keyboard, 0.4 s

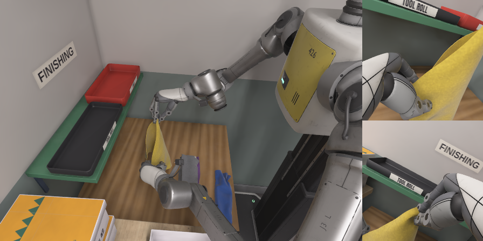R -68 514 581, -38 91 -16, -92 -38 6, 0, tips 18 45 135, 25 56 136, 6 50 133, -11 51 131. L -66 672 500, 17 60 79, 98 0 -20, 3, tips 16 -37 134, 17 -65 135, 7 -47 80, -11 -43 71. Base. Camera 885, 3 66 75, 100 -4 0

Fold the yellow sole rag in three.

L> f9 s11 k3 q2 j1
